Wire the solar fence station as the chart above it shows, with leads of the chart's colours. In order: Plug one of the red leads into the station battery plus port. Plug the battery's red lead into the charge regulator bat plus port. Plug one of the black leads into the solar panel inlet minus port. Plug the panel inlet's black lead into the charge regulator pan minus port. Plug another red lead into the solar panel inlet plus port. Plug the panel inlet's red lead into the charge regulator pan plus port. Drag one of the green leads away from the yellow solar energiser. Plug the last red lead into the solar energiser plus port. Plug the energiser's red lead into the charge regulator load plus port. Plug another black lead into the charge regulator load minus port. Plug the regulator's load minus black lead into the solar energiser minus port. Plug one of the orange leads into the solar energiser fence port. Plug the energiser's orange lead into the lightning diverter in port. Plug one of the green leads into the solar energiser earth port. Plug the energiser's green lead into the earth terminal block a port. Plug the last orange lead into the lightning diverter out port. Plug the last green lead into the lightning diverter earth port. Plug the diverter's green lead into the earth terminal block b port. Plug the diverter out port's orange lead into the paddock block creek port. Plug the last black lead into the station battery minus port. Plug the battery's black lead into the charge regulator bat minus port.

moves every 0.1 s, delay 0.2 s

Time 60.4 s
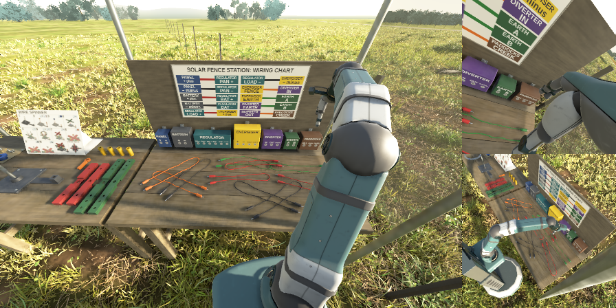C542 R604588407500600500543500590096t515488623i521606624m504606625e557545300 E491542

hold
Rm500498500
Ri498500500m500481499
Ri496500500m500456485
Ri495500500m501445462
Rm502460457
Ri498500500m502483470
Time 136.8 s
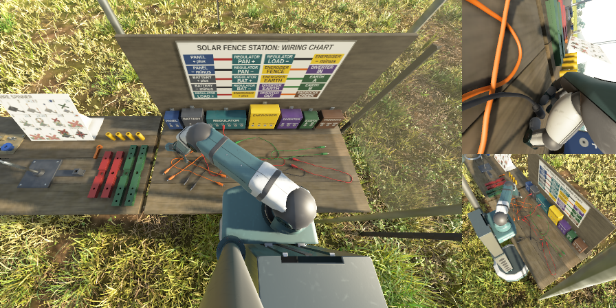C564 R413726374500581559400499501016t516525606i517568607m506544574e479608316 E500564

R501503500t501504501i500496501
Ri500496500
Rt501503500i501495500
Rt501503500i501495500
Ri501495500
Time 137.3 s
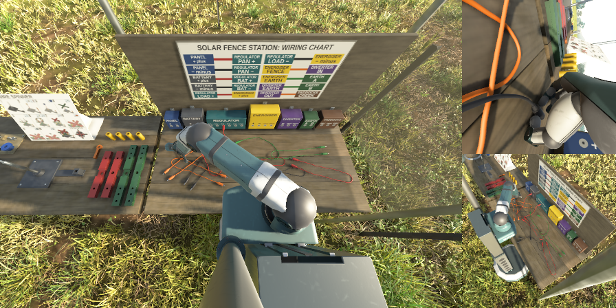C564 R412726374500581559400499501012t517528606i517566608m506544574e480608316 E500564

Rt500497500i500495500
hold
Ri500496500
Ri500496500
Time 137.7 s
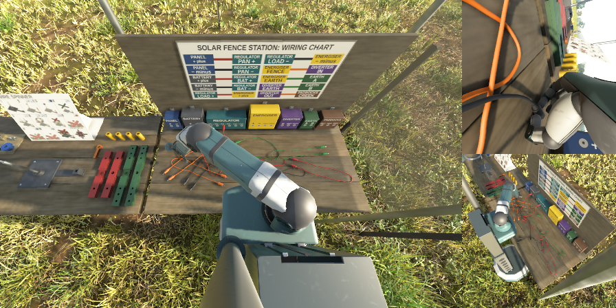C564 R412726374500581559400499501008t517529606i518561607m506544574e480608316 E500564

Ri500496501
Ri500496501
Rt501504499i501497499
Rt502515495i503489494m500500497
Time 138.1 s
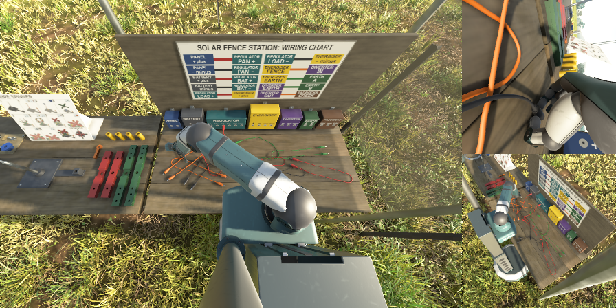C564 R412726375500581559400499501009t517527606i518558607m506544574e480608316 E500564

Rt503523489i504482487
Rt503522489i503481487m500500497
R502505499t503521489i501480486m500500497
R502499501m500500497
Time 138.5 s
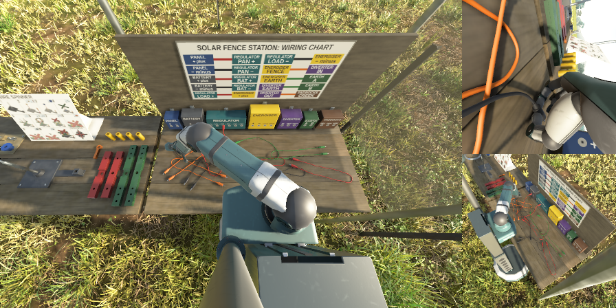C564 R412726374500581559400499501001t517534604i521556606m506544571e479608316 E500564

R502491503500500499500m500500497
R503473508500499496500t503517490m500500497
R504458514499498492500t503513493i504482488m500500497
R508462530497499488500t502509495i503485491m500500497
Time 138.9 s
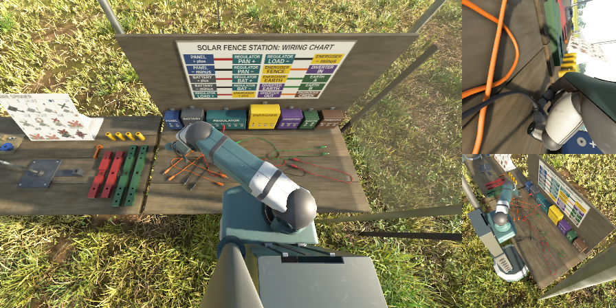C564 R413724374501581558400501501000t517535605i519557608m506544568e480606316 E500564

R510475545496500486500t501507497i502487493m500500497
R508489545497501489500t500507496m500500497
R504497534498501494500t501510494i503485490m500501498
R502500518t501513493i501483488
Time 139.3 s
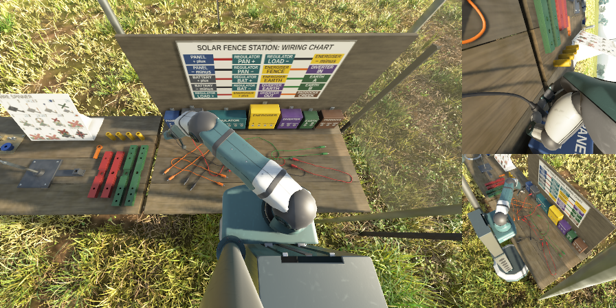C564 R416711386512582556401515499001t519534606i519557608m506544564e484598319 E500564

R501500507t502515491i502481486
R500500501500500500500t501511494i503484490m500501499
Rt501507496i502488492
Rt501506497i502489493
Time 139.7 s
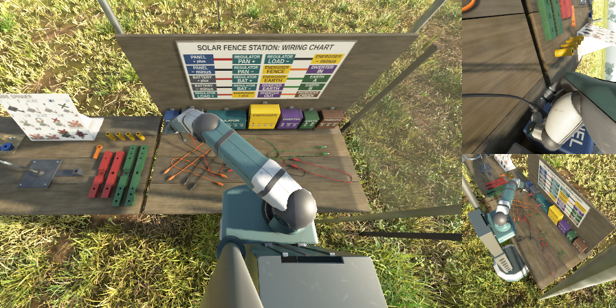C564 R417710394517582554402521500001t518534606i519556608m506545562e485603322 E500564

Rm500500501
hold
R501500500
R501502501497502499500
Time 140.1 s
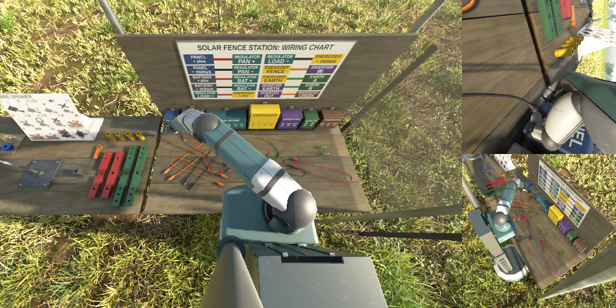C564 R417710394517582554402521500002t518534606i520556608m506545562e485603322 E500564

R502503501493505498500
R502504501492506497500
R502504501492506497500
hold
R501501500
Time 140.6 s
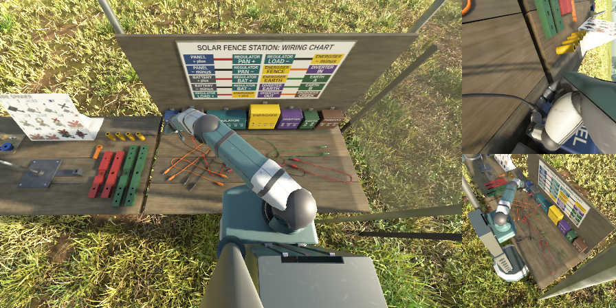C564 R418711395522585547403523504002t518534606i520556608m506545563e486606322 E500564

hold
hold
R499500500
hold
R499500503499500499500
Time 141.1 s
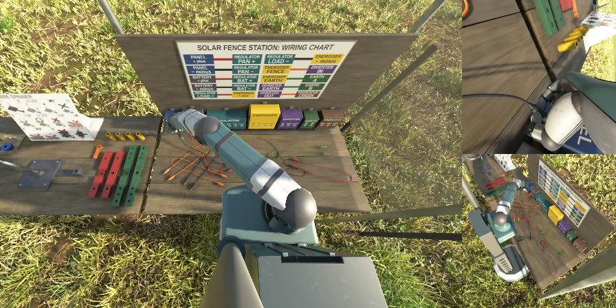C564 R419712394525587543403525506002t518534606i520556608m506545563e486609323 E500564

R500500507
R500500507500501500500
R500500504
R499498501
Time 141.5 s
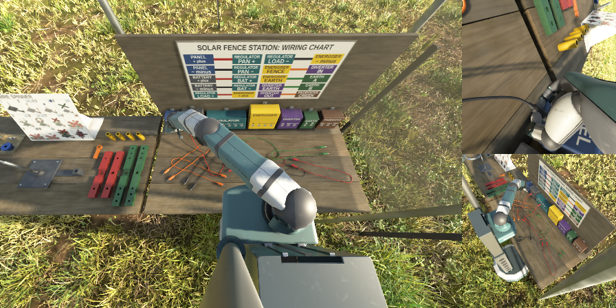C564 R418712396526587542404526506002t518534606i520556608m506545563e486611323 E500564

R499497500t501508495i502487491
R499495500t500511494i502485490
R499494501t501513492i503483488
R499493502t501515491i504482486
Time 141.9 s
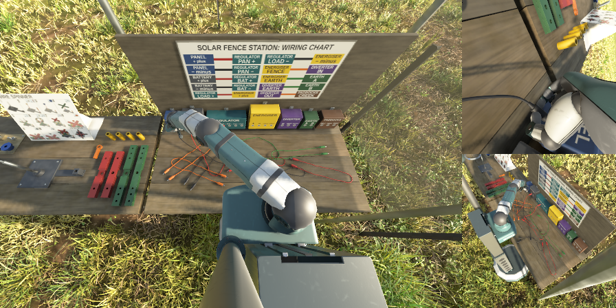C564 R418712396526587542404525506002t519534606i519556608m506545563e486612323 E500564

R499493503t501518490i504480485
R499494502t502519488i505478482
Rt502519489
hold
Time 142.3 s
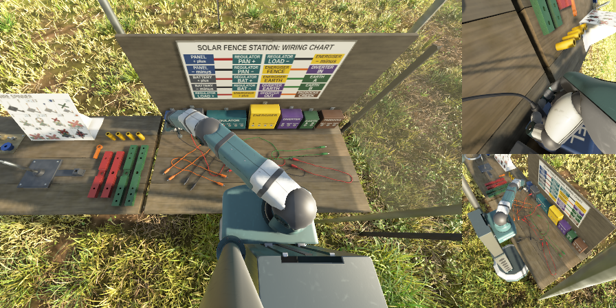C564 R418711396526587542404526506002t519534606i519556608m506545563e486611323 E500564

R500497502i505478483
hold
hold
R501495502508498507500
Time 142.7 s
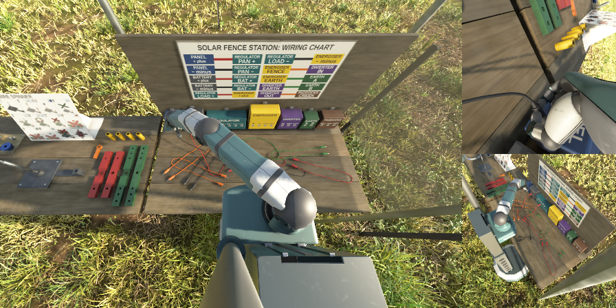C564 R417710396526587542404526506002t519535605i519556608m506545563e486610323 E500564

R501494502514497512500
R502493503512498510500
R502495506
R501495510i506478481
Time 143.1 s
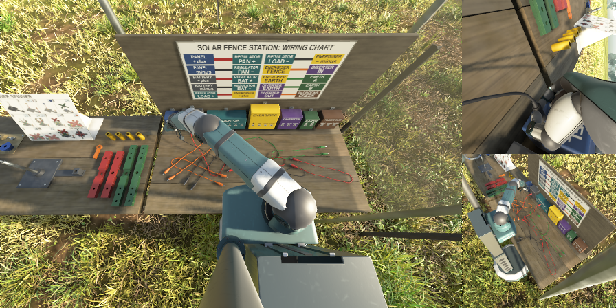C564 R417710397518584550402518506002t519535605i519556608m506545563e486605322 E500564

R500495512501501501500
R501495512
R501495514501501501500
R501495513t501520488i505478483
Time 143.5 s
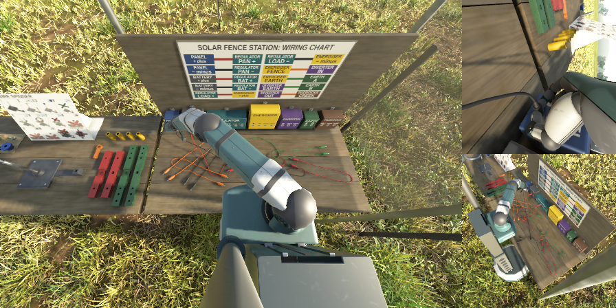C564 R417710398516583554401515506002t519535605i518557608m506545563e487605323 E500564

hold
R501494510500501501500
hold
hold
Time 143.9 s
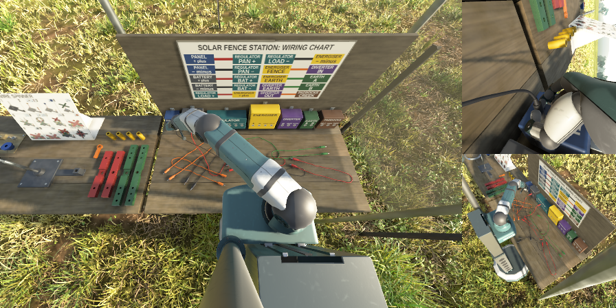C564 R417710400516583554401515507001t521535604i519556608m506545563e487606324 E500564

R502495504t499514494i503483489
R503495499500500501500t500505498i501493497
R502496493497499497500t500499500i500500499
R501496488493498492500t501496500i500502499
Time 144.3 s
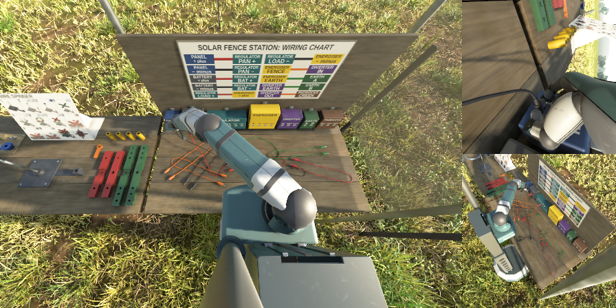C564 R418709400516583554401515507001t521536604i519557608m506545563e487605324 E500564

R500497484491498490500t501495500i500503499
R499498483491498490500t498493502i499504498m500499505
R498498488494499494500t497498501i499504498m500498507
Rt497500501i499503499m500498507
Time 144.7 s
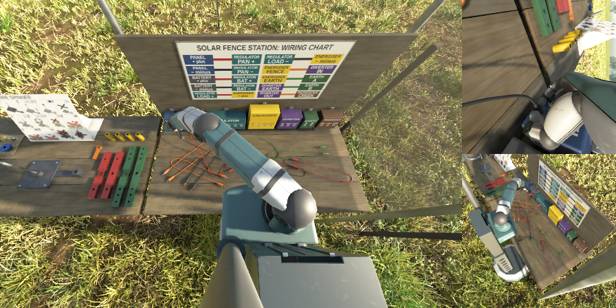C564 R418709395522585548403523503007t522532604i519561609m506545563e486604322 E500564

R500500499i499500500m500500506
R501500500i500499501m500500505
R502500501t499505501i500496501
R501502502t499505500i500495500
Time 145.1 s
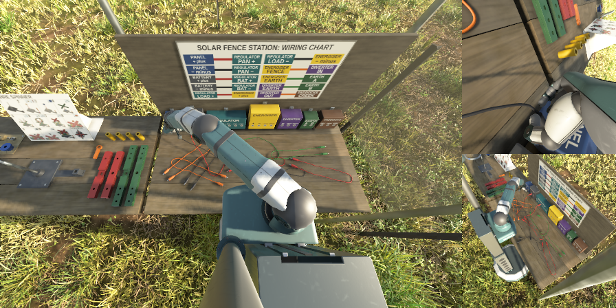C564 R417708392526586544404529500010t519530606i518565607m506543570e485605321 E500564

R501503501i501495500
R500503500i501494500
R500501501t500501500i501495500
Rt500501500i500495499
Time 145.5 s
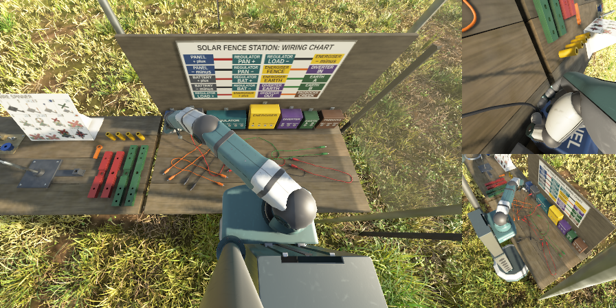C564 R418709392526586544404529501004t517534606i518561608m506543574e485605321 E500564

R501500503t500502500i500495499
R500500505t500503500i500495500
R500499507500501500500t501502498i501497498
R500499509t502512493i503488492m500500498
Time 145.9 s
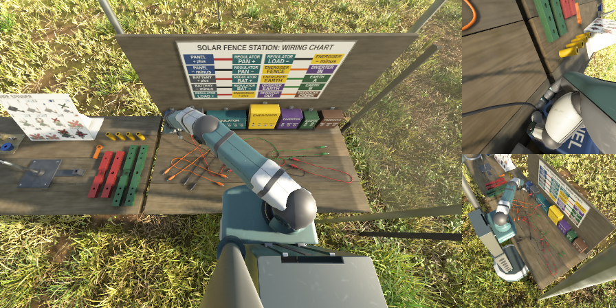C564 R418709393526586544404529501000t517536606i519555608m506543574e485606322 E500564

R500499511500501500500t502521487i504481486m500500497
R501498513t503523485i505479484m500500497
R501497513t503522487i505480485m500500497
R501497511501501501500m500500497
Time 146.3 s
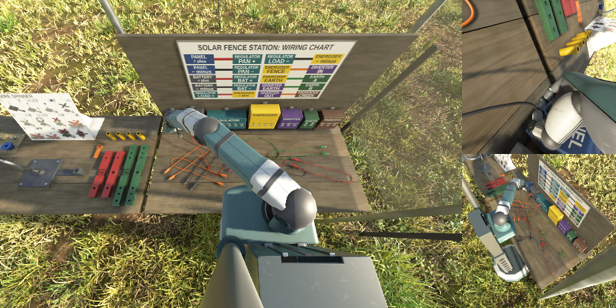C564 R418710395527586543404529501000t518537604i519553607m506543572e485609323 E500564

Rm500500497
R501497510500502501500m500500497
hold
Rm500500497
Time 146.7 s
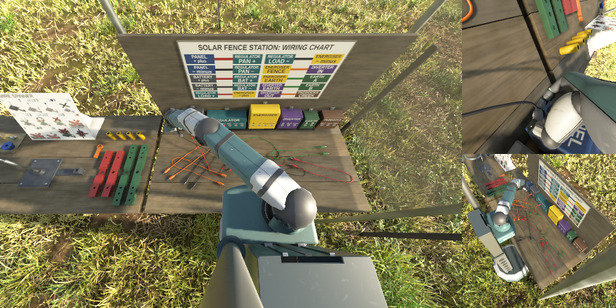C564 R418710396527586543405530501000t519538604i519553606m506543569e486610324 E500564

Rt502520488i504480486
R501497504500500501500t501513493i502487491m500500501
R501497499t499500500i500503499m500500506
R501498498500500501500t499491502i498514501m500499507
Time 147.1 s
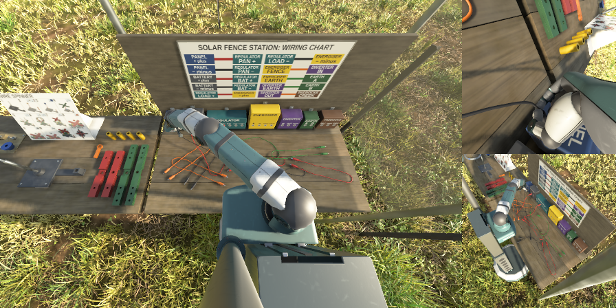C564 R418710396527586543405530502000t519538604i519553606m506543565e486610324 E500564

R499497498t499488502i497515501m500500506
R497493496500499500500t499487503i497514502m500501504
R495489491t499493501i498506501
R494479488500498500500i499500500
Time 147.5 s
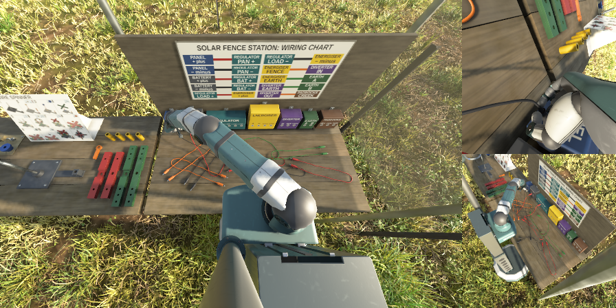C564 R418709394526586544404529501007t518532605i518565607m506543572e485607322 E500564

R497470486499497499500i500498500
R511466484497492491500
R529470481494486483500i500499500
R545480479492483480500t500501500
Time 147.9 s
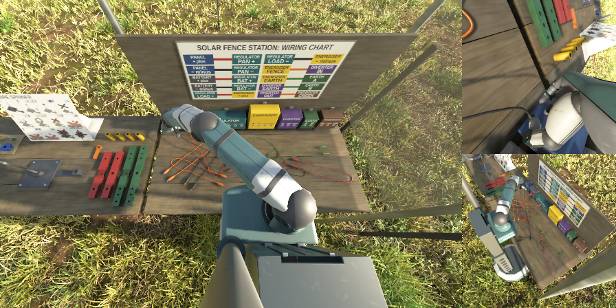C564 R416701390526586544404529498017t517525606i517570608m506544574e485599320 E500564

R556492477491484481500
R561500476490485482500
R562503475489486484500
R561506475489487485500
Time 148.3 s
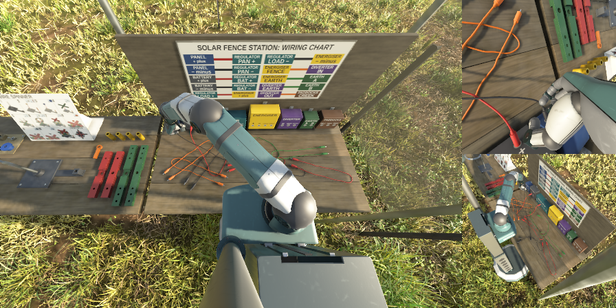C564 R433692381537582543417550475016t517525606i517569608m506544574e489584318 E500564

R561508475488488487500
R561509475487489488500
R561510476487490489500
R561511476486490490500
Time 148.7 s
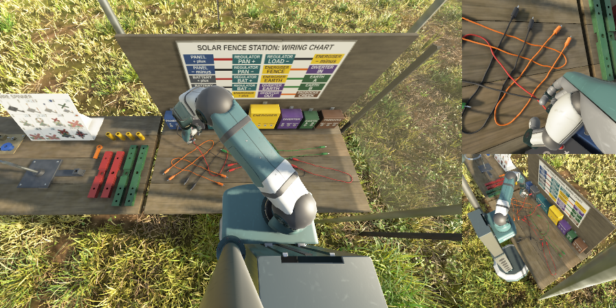C564 R458694370545580539436560452016t517525606i517569608m506544574e495575319 E500564

R561511475485491491500
R560512475485492492500
R559513475484493494500
R560514475483495495500
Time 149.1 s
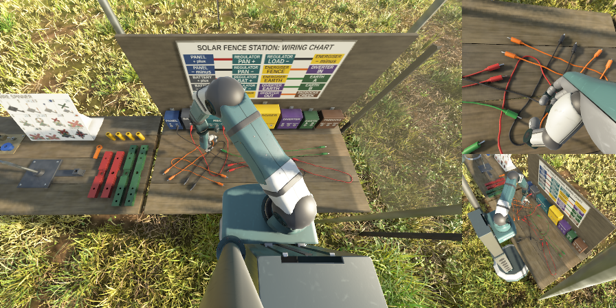C564 R483699360551580531452557433016t517525606i517569608m506544574e501571322 E500564

R559514475483496496500
R559515475482498498500
R559515475481499499500
R559516475480500501500
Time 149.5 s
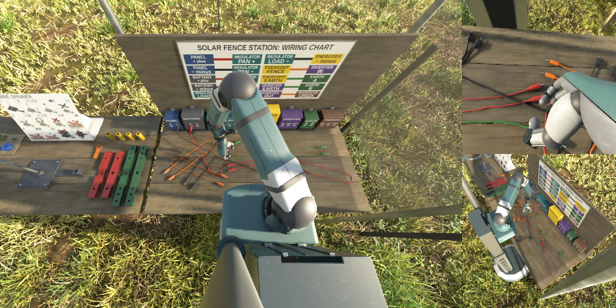C564 R508704349554582517462542418016t517525606i517569608m506544574e509573328 E500564

R555517476480501503500
R546517478481502505500
R534514482483501505500
R518508490489500503500
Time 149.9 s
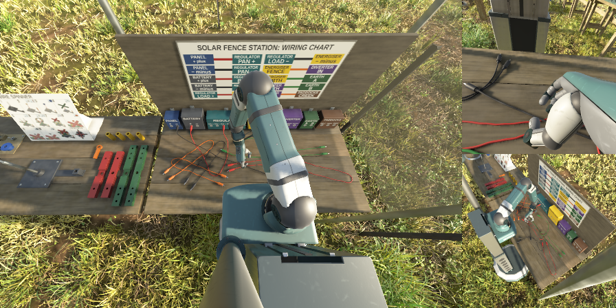C564 R532711338552585494462517409016t517525606i517569608m506544574e523580338 E500564

R505503496496500501500
hold
hold
R500500500
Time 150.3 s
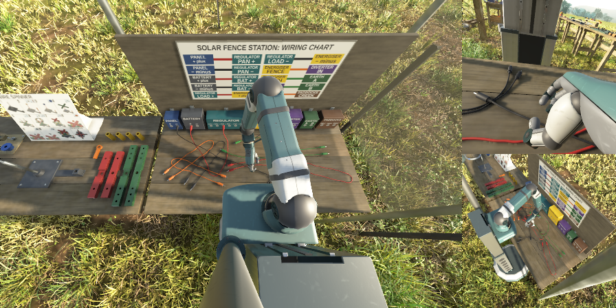C564 R542715332547586479460500408016t517525606i517569608m506544574e531588343 E500564

hold
R504495501500502500500t500499500
R512486501500505500500
R526486500500510500500
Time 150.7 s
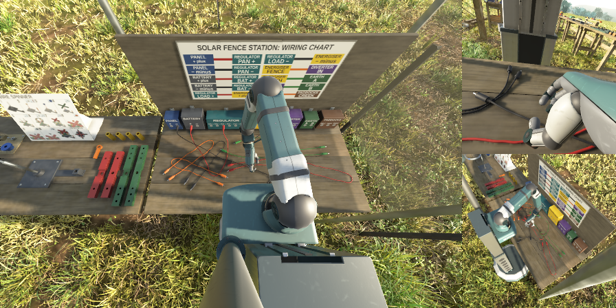C564 R542715332547586480460500408016t517525606i517569608m506544574e531588343 E500564

R541495497500516500500
R544505493500518500500
R534512489500515500500
R519512489500509499500
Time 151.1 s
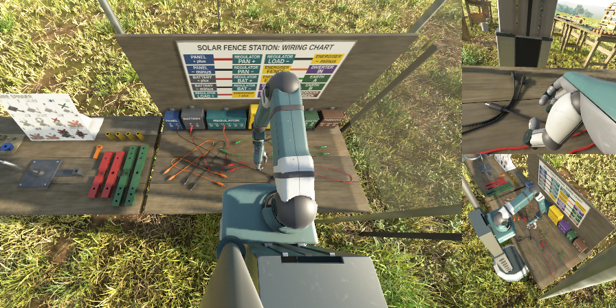C564 R554711331543586472445500417017t517525606i517569608m506544574e543584343 E500564

R507507494
hold
hold
hold
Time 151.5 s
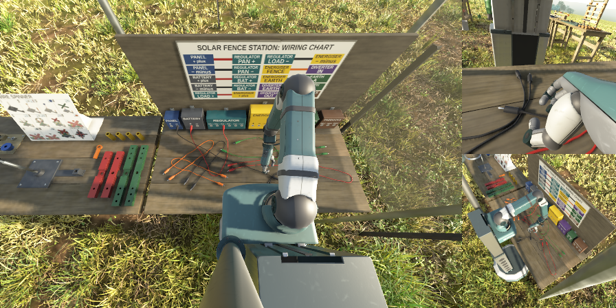C564 R562715328539586467435500424017t517525606i517569608m506544574e555587343 E500564

R507502492500503500500t500501500
R515506483500507500500
R522514475500511500500
R523520474500512500500
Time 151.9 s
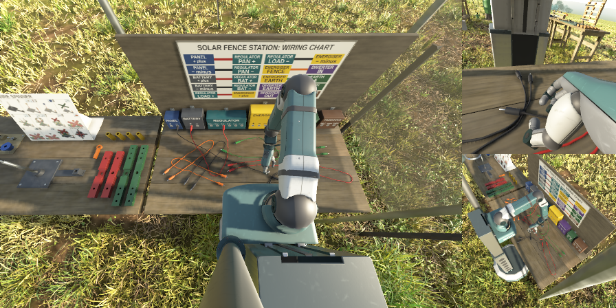C564 R563715327539586466434500425017t517525606i517569608m506544574e556587343 E500564

R515522481500509500500
R507520491500505500500
R501515498
R500510500
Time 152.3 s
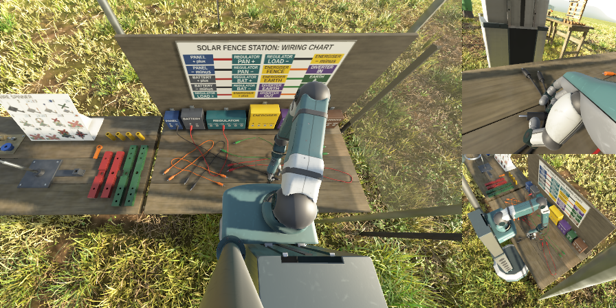C564 R570722317533586461424500435016t517525606i517569608m506544574e568592343 E500564

R499505500500500500500
hold
hold
R500502500m500500502
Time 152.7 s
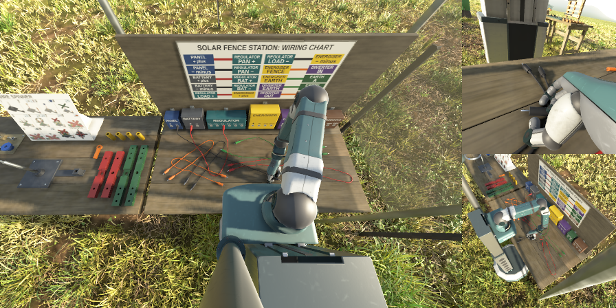C564 R571727316533586460423500436016t517525606i517569608m506544573e570596343 E500564

Rm500500503
Rt501505500i501495500m500500502
hold
Ri501495500
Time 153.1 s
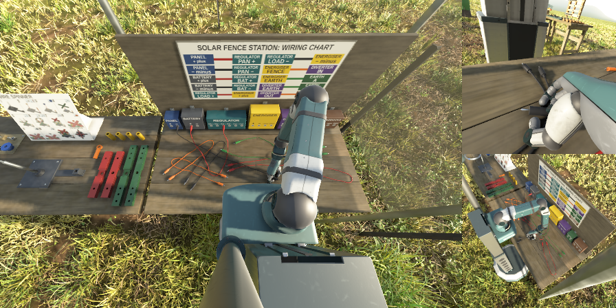C564 R571727316533586461423500436016t517526606i517568608m506543573e570596343 E500564

Ri500495500
Ri500495500
Rt499503500i500495500
Rt499504500i500500499
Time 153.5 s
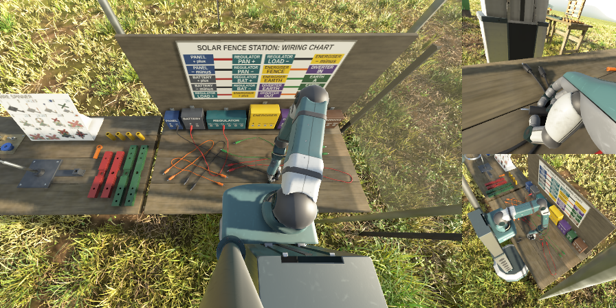C564 R571727316533586461423500436009t518529607i518562608m507543573e570596343 E500564

Ri500501500
Rt501508496i502491496m500500501
Rt502516491i504483491m500500498
Rt503523485i505477484m500500497
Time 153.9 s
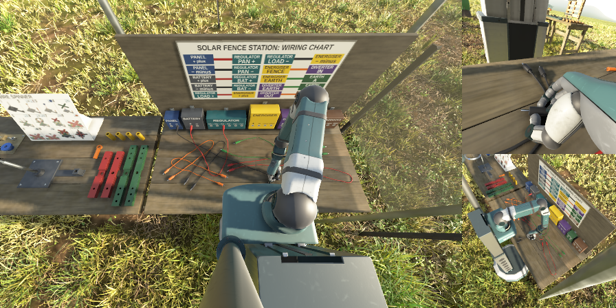C564 R571727316532586460423500437006t518532607i518561608m507543573e570596343 E500564

Ri505479486m500500497
R499498500m500500497
R499492500t502522486m500500497
R497482499501505493500t502519489i504482490m500500497
